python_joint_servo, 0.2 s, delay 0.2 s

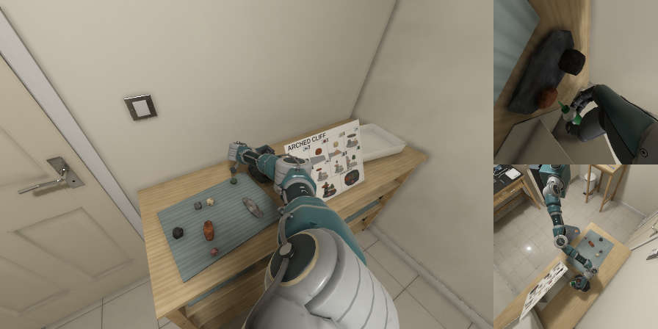R joints 39 59 -46 47 13 -92 27, 344 -717 82, -87 -29 -41, 39 -90 -20, 25, tips 16 27 124, 24 67 126, 7 66 125, -10 43 56, -22 42 51. Torso joints 762. Base. Head -57 41. Camera 98 -78 671, 41 -63 -66, -84 -54 0
arm.servo_j([0.673, 1.030, -0.811, 0.817, 0.221, -1.599, 0.479])
arm.gripper.move(0.025)
arm.move_thumb(0.016, 0.027, 0.124)
arm.move_index(0.024, 0.067, 0.126)
arm.move_middle(0.007, 0.066, 0.125)
arm.move_ring(-0.010, 0.043, 0.056)
arm.move_little(-0.022, 0.042, 0.051)
torso.move(0.762)
base.move(0.000, 0.000, 0.000)
head.move(-1.000, 0.720)

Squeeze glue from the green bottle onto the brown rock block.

arm.servo_j([0.661, 1.031, -0.813, 0.832, 0.221, -1.592, 0.483])
arm.gripper.move(0.010)
arm.move_thumb(0.018, 0.045, 0.119)
arm.move_index(0.023, 0.057, 0.123)
arm.move_middle(0.006, 0.057, 0.122)
arm.move_ring(-0.011, 0.043, 0.055)
arm.move_little(-0.021, 0.042, 0.051)
head.move(-0.998, 0.720)
